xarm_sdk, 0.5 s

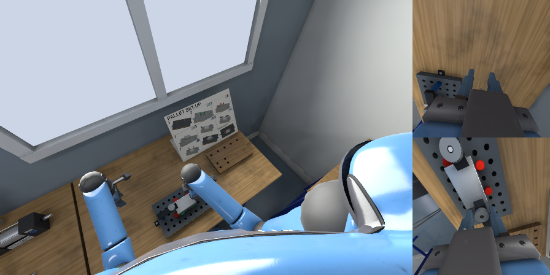R 344 -30 106, 0 0 -100, 99 11 0, 38. L 397 302 121, -1 0 -100, 95 30 -1, 34. Base. Camera 100 -20 901, 55 -16 -82, -27 -96 0
right.set_servo_cartesian([344.4, -30.4, 106.5, -179.8, -0.2, 96.5])
right.set_gripper_position(346)
left.set_servo_cartesian([397.5, 302.5, 120.7, -179.6, -0.1, 107.5])
left.set_gripper_position(304)
base.move(0.0, 0.0, 0.0)

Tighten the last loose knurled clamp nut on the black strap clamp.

right.set_servo_cartesian([344.6, -30.3, 106.4, -180.3, -0.4, 159.4])
left.set_servo_cartesian([397.4, 302.4, 120.4, -179.6, -0.1, 107.5])
base.move(0.1, 0.1, 0.0)
